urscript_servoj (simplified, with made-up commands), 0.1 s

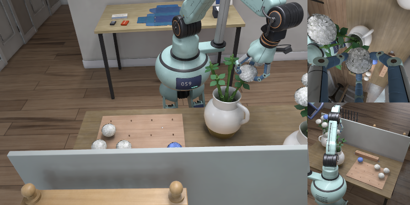R joints -16 28 69 -2 97 49, 460 127 400, -35 -10 -93, 80 -55 -24, 57, tips 0 -36 145, 32 19 146, -31 19 145. Torso joints 285. Base. Camera 1233 -304 930, -78 6 -63, 13 99 -6
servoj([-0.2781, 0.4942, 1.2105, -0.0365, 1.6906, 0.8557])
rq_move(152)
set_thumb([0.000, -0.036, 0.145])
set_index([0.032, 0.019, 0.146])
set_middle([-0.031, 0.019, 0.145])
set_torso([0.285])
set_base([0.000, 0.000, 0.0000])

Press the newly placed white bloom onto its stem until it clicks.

servoj([-0.2757, 0.4912, 1.2610, -0.0347, 1.6517, 0.8542])
rq_move(179)
set_thumb([0.000, -0.002, 0.129])
set_index([-0.010, -0.006, 0.119])
set_middle([0.010, -0.006, 0.119])
set_torso([0.284])
set_base([0.000, 0.000, -0.0005])
